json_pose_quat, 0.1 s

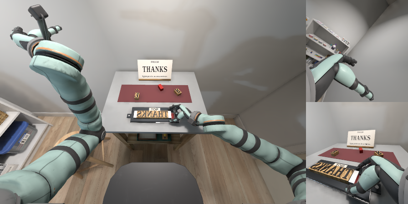R 412 -89 26, 1 76 -66, 100 -1 0, 35, tips 13 6 104, 13 71 106, 6 36 58. L 512 334 369, 98 21 -3, 21 -98 0, 81, tips 13 10 103, 18 -89 104, 3 -89 105. Base. Head 0 45. Camera 170 -1 500, 56 0 -83, 0 -100 0
{"right": {"position": [0.412, -0.089, 0.026], "rotation": [0.292, -0.647, -0.640, -0.295], "gripper": 0.035, "thumb": [0.013, 0.006, 0.104], "index": [0.013, 0.071, 0.106], "middle": [0.006, 0.036, 0.058]}, "left": {"position": [0.512, 0.334, 0.369], "rotation": [0.075, -0.712, -0.076, -0.693], "gripper": 0.081, "thumb": [0.013, 0.010, 0.103], "index": [0.018, -0.089, 0.104], "middle": [0.003, -0.089, 0.105]}, "base": [0.000, 0.000, 0.000], "head": [0.001, 0.787]}

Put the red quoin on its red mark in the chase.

{"right": {"position": [0.412, -0.088, 0.031], "gripper": 0.034, "thumb": [0.013, 0.007, 0.104], "index": [0.013, 0.072, 0.105], "middle": [0.006, 0.036, 0.062]}, "left": {"position": [0.512, 0.333, 0.370]}, "head": [0.003, 0.787]}
